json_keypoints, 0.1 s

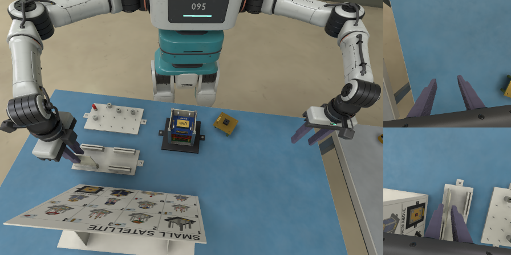R 538 -427 955, 0 0 -100, -98 20 0, 20. L 558 349 989, 0 0 -100, -20 -98 0, 52. Base. Camera 834 -138 1603, -50 13 -86, 12 99 8
{"right": {"points": [538.4, -426.4, 1074.9, 557.5, -430.5, 954.9, 518.7, -422.7, 955.0]}, "left": {"points": [558.9, 349.1, 1108.8, 551.2, 314.2, 988.7, 565.8, 384.6, 988.8]}, "base": [0.0, 0.0, 0.000]}

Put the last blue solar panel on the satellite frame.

{"right": {"points": [538.3, -426.3, 1069.9, 557.5, -430.4, 949.9, 518.7, -422.8, 950.0]}, "left": {"points": [558.8, 349.2, 1109.0, 551.1, 314.3, 988.9, 565.6, 384.6, 989.0]}}
